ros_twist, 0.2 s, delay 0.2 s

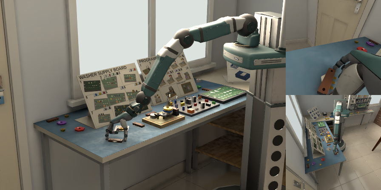R 758 68 794, 21 40 -89, 88 -48 0, 51, tips 15 2 124, 15 92 126, 7 44 74. Base. Camera 1108 1939 1625, -24 -92 -31, -97 25 -1

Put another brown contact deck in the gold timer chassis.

twist: {linear: {x: 0.006, y: 0.003, z: 0.005}, angular: {x: -0.04, y: 0.01, z: 0.04}}
gripper: {position: 0.054}
thumb: {thumb_x: 0.000, thumb_y: 0.000, thumb_z: 0.000}
index: {index_x: 0.000, index_y: 0.000, index_z: 0.000}
middle: {middle_x: 0.000, middle_y: 0.000, middle_z: 0.000}
cmd_vel: {linear: {x: 0.000, y: 0.000}, angular: {z: 0.00}}
